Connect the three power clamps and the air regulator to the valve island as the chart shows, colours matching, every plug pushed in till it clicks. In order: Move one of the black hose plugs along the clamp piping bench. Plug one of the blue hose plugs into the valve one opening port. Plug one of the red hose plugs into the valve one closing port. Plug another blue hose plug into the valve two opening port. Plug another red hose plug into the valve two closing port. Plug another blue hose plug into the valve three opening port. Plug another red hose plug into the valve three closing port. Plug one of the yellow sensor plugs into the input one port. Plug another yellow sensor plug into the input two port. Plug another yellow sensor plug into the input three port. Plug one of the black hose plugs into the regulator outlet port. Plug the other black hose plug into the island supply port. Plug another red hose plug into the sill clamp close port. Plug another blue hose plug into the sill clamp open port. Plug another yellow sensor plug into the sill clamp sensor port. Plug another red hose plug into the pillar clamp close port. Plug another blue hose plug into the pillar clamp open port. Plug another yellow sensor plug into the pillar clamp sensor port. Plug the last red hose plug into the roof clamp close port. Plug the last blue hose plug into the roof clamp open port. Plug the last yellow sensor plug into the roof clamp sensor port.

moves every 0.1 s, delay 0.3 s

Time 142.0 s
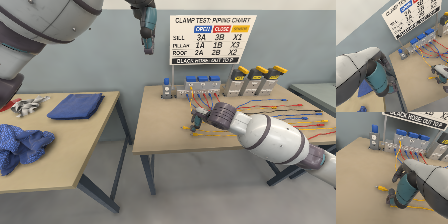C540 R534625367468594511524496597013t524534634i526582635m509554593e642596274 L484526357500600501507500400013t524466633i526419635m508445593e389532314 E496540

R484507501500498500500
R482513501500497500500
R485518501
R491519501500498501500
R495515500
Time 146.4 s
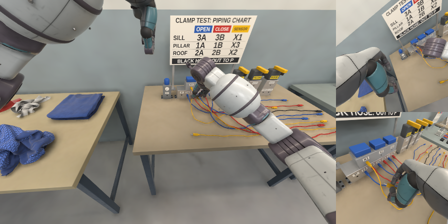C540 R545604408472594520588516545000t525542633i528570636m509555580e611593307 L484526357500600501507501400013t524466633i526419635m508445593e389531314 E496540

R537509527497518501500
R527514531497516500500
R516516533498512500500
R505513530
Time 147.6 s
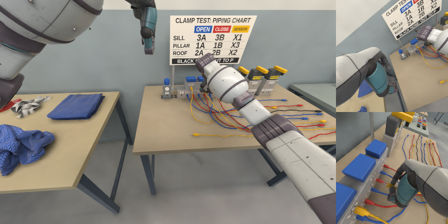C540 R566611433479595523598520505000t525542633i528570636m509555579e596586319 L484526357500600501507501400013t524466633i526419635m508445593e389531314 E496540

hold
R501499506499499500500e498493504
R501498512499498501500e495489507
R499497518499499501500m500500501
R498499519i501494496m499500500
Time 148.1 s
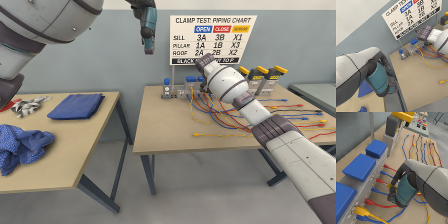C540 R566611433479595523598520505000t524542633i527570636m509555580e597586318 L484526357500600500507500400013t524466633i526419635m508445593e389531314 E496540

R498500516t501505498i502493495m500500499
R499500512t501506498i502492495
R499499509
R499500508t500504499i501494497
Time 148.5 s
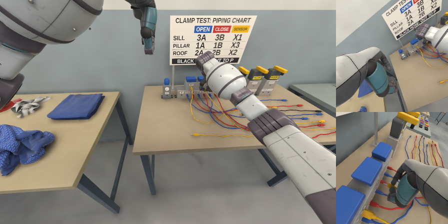C540 R566610439478595521598521506000t524542633i527569636m509555580e592581322 L484526357500600501507501400013t524466633i526419635m508445593e389531314 E496540

R500500506t500503499i500495497
Rt500504499
Ri501493496
Rt501505498
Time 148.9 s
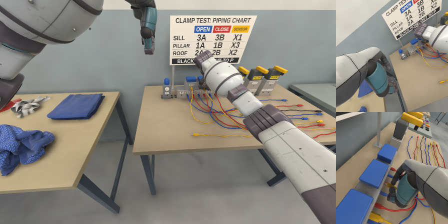C540 R566610443478595521598521506000t525542633i528569636m509555579e588579324 L484526357500600501507501400013t524466633i526419635m508445593e389531314 E496540

Rt502506497i502492495
Rt502507497i502491495
hold
R499500502t502509497i502489494
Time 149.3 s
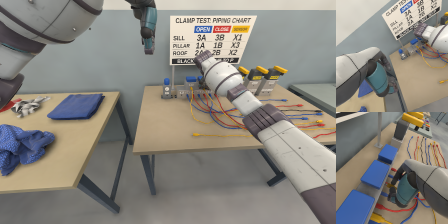C540 R566610444478595522598521506000t524542633i527569636m509555579e588579324 L484526357500600501507501400013t524466633i526419635m508445593e389531314 E496540

R499499504t502515493i503484490m500500501
R499499506t503518491i504481487
R499499507t503519491i504480487m500501500
R499500508m500500499
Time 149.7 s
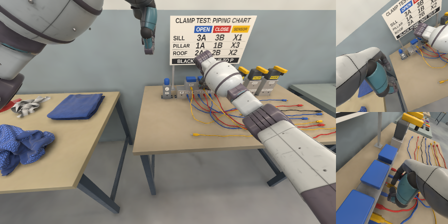C540 R566610444478595522598521506000t524542633i528569636m509555579e588579325 L484526357500600501507501400013t524466633i526419635m508445593e389531314 E496540

R499500508
R499500508
R499500508
R499500508
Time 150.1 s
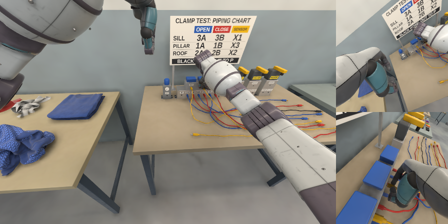C540 R566610446478595521598521506000t523543633i527569636m509556579e586577326 L484526357500600501507501400013t524466633i526419635m508445593e389532314 E496540

hold
Rt505519490i504480487
hold
hold
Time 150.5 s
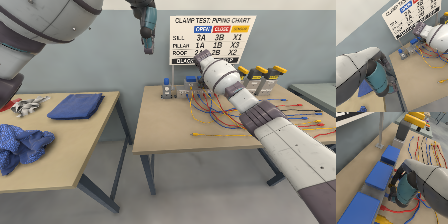C540 R566610447478595521598521506000t521543633i527569636m509556579e585576326 L484526357500600501507501400013t524466633i526419635m508445593e389532314 E496540

Rt503510495i502490494
R499500504t501500500i499500500
R499500503t500499500
R500499501t501499500i499501500
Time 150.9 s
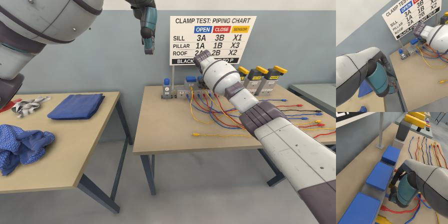C540 R566610447478595522598521505000t521543633i528569637m509556579e585577327 L484526357500600501507501400013t524466633i526419635m508445593e389532314 E496540

R501494496t500498500
R503487490500499500500i500501500
R504481478500496500500t500494500i499505499m500500501
R505481466501492499500t502492500i499510498m500499506e539512482
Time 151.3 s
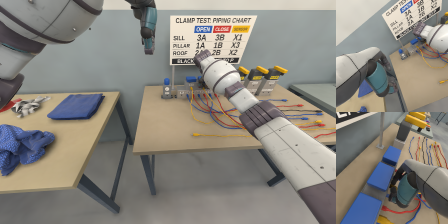C540 R566610447478595522598521506001t521542633i527571637m509556579e585576326 L484526357500600500507500400013t524466633i526419635m508445593e389531313 E496540

R504489456502487499500t502492500i499510499m500498509e550519473
R502496452503483500500t502497500m500498509e552522467
R500503453502481500500i500502500m500500507e548522465
R498505455502480499500t501502500m500501505e544517465
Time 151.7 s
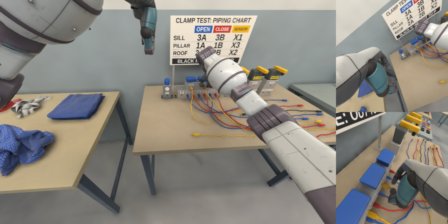C540 R567604439478595522597520511008t522537633i526576636m509555580e594579322 L484526357500600500507500400013t524466633i526419635m508445593e389532313 E496540

R497508457502480499500e541514465
R497507459503480500500m500500502e539511465
R497508461503480500500e537508465
R497508462502480500500
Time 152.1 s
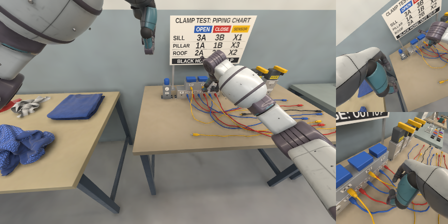C540 R567603420475595521592516536013t523534633i526582636m509554591e614587308 L484526357500600500507500400013t524466633i526419635m508445593e389532314 E496540

R498508463502481500500
R497509463503481500500
R497508463503480500500
R497508463503480499500e532493463
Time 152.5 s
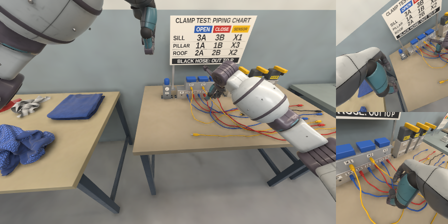C540 R565606404471594518578512561012t524535633i526582635m509554593e629591294 L484526357500600500507500400013t524466633i526419635m508445593e389532314 E496540

R497509463503480499500e532489463
R495509462503481500500e530488463
R494510461503481500500e528487463
R492511461503480500500e526484463
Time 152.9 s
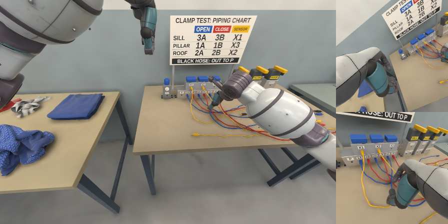C540 R564609388469594514559507580012t524535633i526582635m509554593e642591279 L484526357500600500507500400013t524466633i526419635m508445593e389532314 E496540

R489514461503480500500
R486516461503481500500
R480520465503482500500
R476522473502484500500
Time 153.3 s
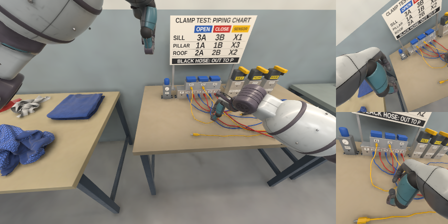C540 R561613372468594510535502594012t524535633i526582635m509554593e653585264 L484526357500600500507500400013t524466633i526419635m508445593e389532314 E496540

R476520484501489500500
R480516493501494500500
R488509498
hold
